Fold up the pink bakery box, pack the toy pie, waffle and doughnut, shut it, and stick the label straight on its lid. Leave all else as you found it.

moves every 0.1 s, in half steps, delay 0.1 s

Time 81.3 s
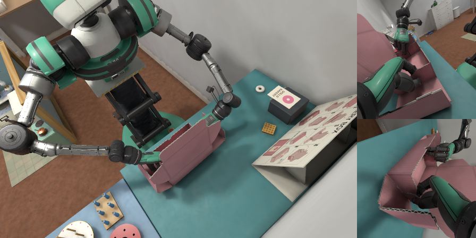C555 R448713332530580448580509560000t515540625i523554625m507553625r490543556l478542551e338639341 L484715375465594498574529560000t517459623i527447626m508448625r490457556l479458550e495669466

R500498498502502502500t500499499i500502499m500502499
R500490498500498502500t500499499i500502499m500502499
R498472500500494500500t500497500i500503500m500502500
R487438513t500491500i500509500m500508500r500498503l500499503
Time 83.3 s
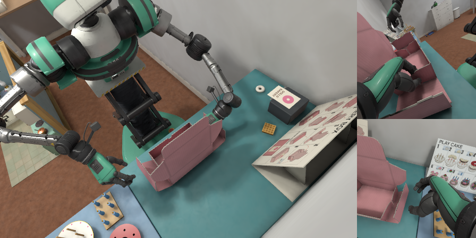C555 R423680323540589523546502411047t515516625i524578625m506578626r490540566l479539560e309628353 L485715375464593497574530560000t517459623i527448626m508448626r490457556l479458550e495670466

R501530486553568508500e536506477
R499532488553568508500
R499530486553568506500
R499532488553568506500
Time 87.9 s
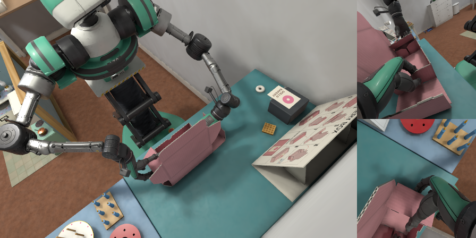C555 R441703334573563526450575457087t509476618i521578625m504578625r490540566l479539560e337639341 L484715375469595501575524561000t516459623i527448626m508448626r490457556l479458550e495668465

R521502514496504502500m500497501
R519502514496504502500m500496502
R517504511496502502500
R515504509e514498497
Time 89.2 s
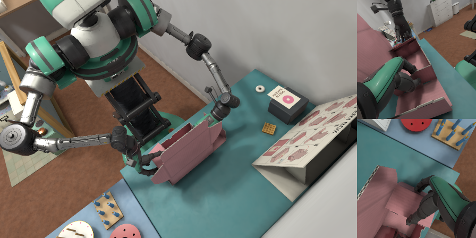C555 R445703338572567519446571455076t511488622i521578625m504582626r490540566l479539560e342639341 L484715375469595501575524561000t516459623i527449626m508447626r490457556l478458550e495668465

Rt502514502
R508502503t502510500
Rt501509499
Rt501508499
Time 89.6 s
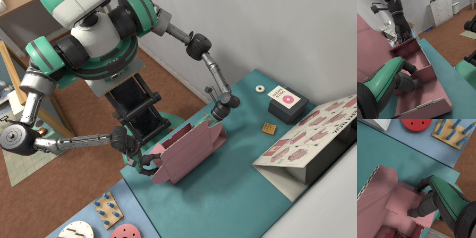C555 R445703338572567519446571455059t514506626i521578625m505583627r490540566l479539560e342639341 L484715375469595501575524561000t516459623i527449626m508447626r490457556l478458550e495668465

Rt501509499
Rt502510498
Rt502511498
Rt502511498
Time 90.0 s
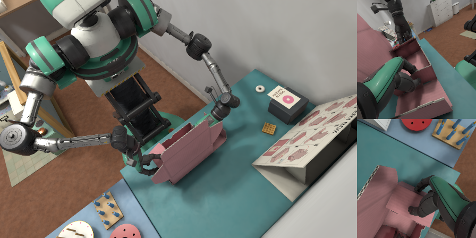C555 R446703338572566520446572455050t515515624i521578625m505583627r490540566l479539560e342639341 L484715375469595501575524561000t516459623i527449626m508447626r490457556l478458550e495668465

Rt501506500m500495500
Rt500500501
Rt499494502
R506504501498500502500t498499501i503498500m502498498 Lt503473487i492516493m497516491
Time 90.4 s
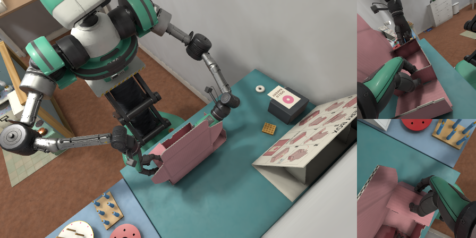C555 R446703338572566520446572455042t517523623i521578625m505583627r490540566l479539560e342639341 L484715375469595501575524561000t516459623i527449626m508447626r490457556l478458550e495668465

R507504507493502511500t499503500i503496500 Lt503474488m497515491
R509502509486504519500
R509506507480502526500i501501500m500499500 Lt503475488i492515493
R508508505478500528500t499503500
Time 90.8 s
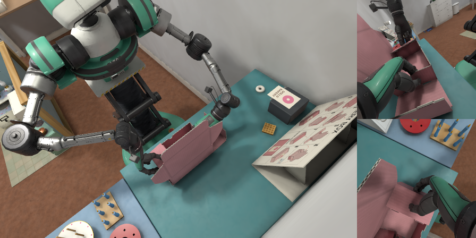C555 R446703339568572515441565452043t516522624i524577625m507582625r490540566l479539560e347639340 L484715375469595501575524561000t515460623i527449626m505447626r490457556l478458550e495668465

R508510505478500530500t499499500
R508512503477500532500t499505499i499496500m500496499r500500499l500501499e570492502 Lt503476489i492514494
R508512501477500532500r500500498l500501498
R508512501476502530500
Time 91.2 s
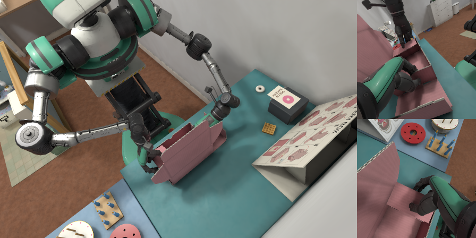C555 R447705340551586501430543443041t516523624i524578625m506581625r490540566l479539560e360638340 L484715375469595501575524561000t516460623i528450626m505447626r490457556l478458550e495668465

R506512501478502530500t500505499i500496500m500498500r500501498l500500498
R504512500480500528500
R502510498484500521500
R502510498487500517500t500504500i500497500m500498500r500500499
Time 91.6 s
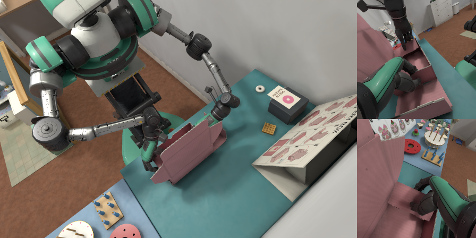C555 R447707340533594486423518438034t516526623i524574625m506577625r490541563l479539557e373638343 L484715375469595501575524561000t516460623i528450626m505447626r490457556l478458550e495668465

R502508498491500513500t499505500
R500506496495500508500
R500506494t499506499i500497499m500498500
R498506494t500506499i500496499m500498500
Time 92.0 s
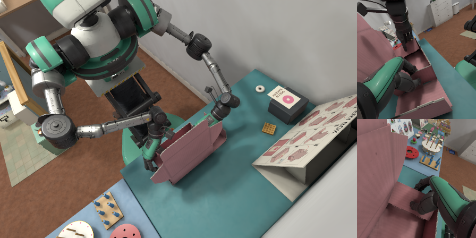C555 R447708340524595479422506437031t516528624i524572625m506575625r490541563l479539557e378638345 L484715375469595501575524561000t516460623i528449626m505447626r490457556l478458550e495668465

R498508494498500502500m500498500
R498508494498500504500
R498508494t500506499m500499500 L498516504506500503500
R496508494t500507498m500499500 L498510504
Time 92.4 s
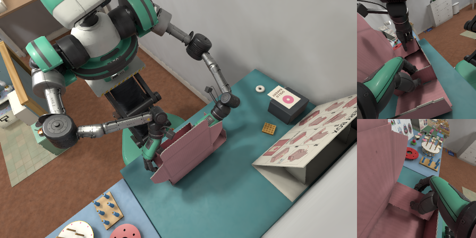C555 R446708339523595478422504437028t516528624i524570625m506573625r490541562l479539557e379638345 L484715375469595501575524561000t516460623i528449626m505447626r490457556l478458550e495668465

R496508494498502502500
R496508494i500498500m500499500
R496510494496500504500t500506499e506496501
R495514492
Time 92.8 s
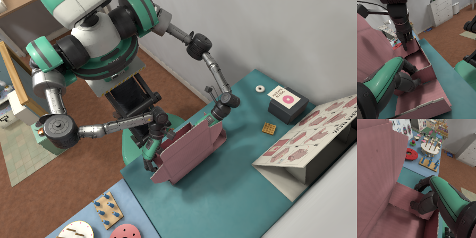C555 R446708339521595477422502438026t515529624i524569625m506572625r490541562l479539557e379639345 L484714375469595502575524562000t515460623i528449626m505447626r490457556l478458550e496668465

R493516493
R493520491
R491522491
R491524491
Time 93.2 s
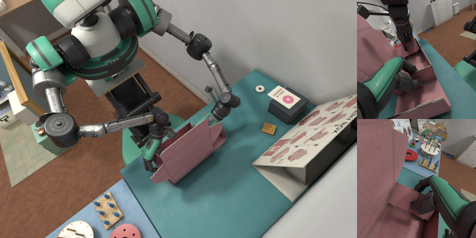C555 R445709339520595476422500437026t515528624i524567625m506572625r490541561l479539557e380638345 L484714375469595502575524562000t515460623i528449626m505447626r490457556l478458550e495668465

hold
hold
L496512500502502502500m500514492
hold
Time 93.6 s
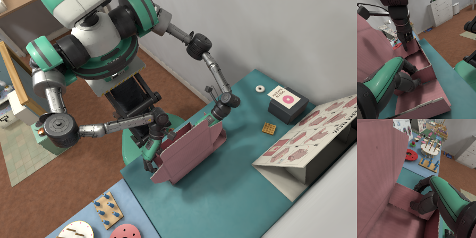C555 R445709339519595477422500437027t516528624i524567625m506572625r490540560l478539557e380638345 L484714376468595502575524562000t515460623i528449626m505447626r490457556l478458550e495668465

hold
hold
hold
hold
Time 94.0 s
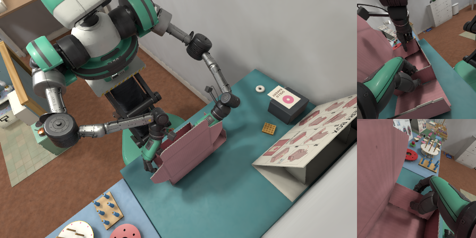C555 R445709338519595477422500437027t516527624i524567625m506572625r490541559l478539557e380638345 L484714376468595502575524561000t514460623i528450626m501447626r490457556l478458550e495668465

hold
hold
Li492515493
hold
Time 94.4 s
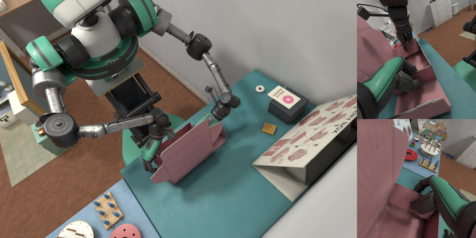C555 R445709338519595477422500437027t516527624i524567625m506572625r490541559l478539557e380638345 L484714376468595502575524561000t514460623i527450626m501447626r490457556l478458550e495668465

hold
hold
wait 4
Lt505477490
hold
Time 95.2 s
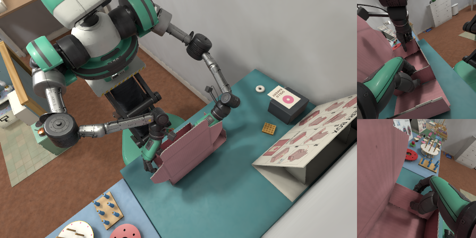C555 R445709338519595477422500437027t516528624i524567625m506572625r490541559l478539557e380638345 L484715376468595502576524561000t513460623i521449626m501447626r490457556l478458550e495668465

hold
hold
hold
Lt504477490
hold
hold
hold
hold
hold
Lt503477489
hold
hold
hold
hold
hold
Lt502477490
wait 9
Lt501477490i498515493
hold
hold
hold
hold
hold
hold
Lt501478490i499516493
hold
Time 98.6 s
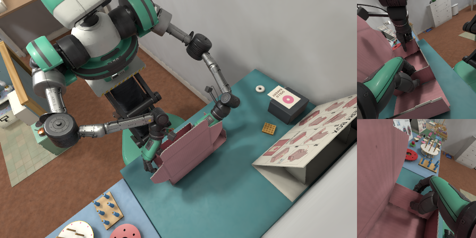C555 R445709338519595477422500437027t516528624i524567625m506572625r490541559l478539557e380638345 L484715376468595502575524561000t511460622i520449626m501447626r490457556l478458550e495668465

Li498514494
R496520494496500500500 Li495509497
R498522496489496509500
R500526496483492517500 Li496512495
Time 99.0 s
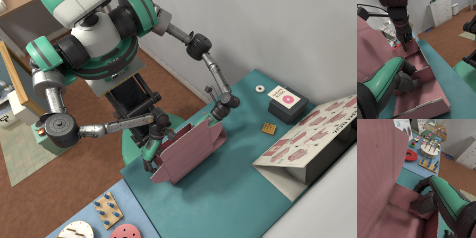C555 R445709338518595475422498437027t515527624i524567625m506572625r490541559l478539557e380638345 L484715376468595502575524561000t511460622i524448626m501447626r490457556l478458550e495668465

R500528498482490520500
R500530498480492520500i500499500m500499500
R500532498481494518500t500507498
R500534498483496515500
